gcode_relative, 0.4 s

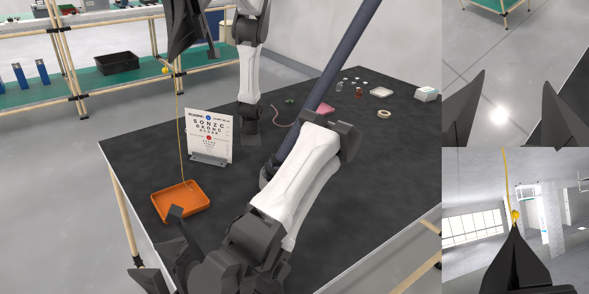R 252 86 405, 40 82 -41, -90 43 -1, 0. L 290 321 106, 87 -23 -44, -38 -89 -27, 75. Camera 144 667 603, 2 -82 -57, -100 -2 0

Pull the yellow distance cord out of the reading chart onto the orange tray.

G4 P0
